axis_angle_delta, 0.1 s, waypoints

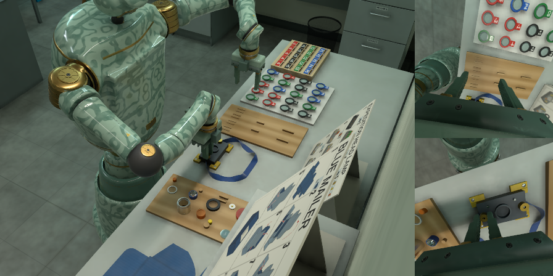R 390 -8 44, 0 0 -100, 7 100 0, 17. L 393 285 152, 0 0 -100, 100 -1 0, 68. Base. Camera 898 -881 1049, -37 63 -68, 87 49 -2

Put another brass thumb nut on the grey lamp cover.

right position: 0.1 -0.1 0.0; rotation: 0.00 0.00 -1.00 29.0; gripper: 0.9
left position: 0.0 0.0 0.0; rotation: 0.94 0.34 0.03 0.2
base: 0.0 0.0 0.0
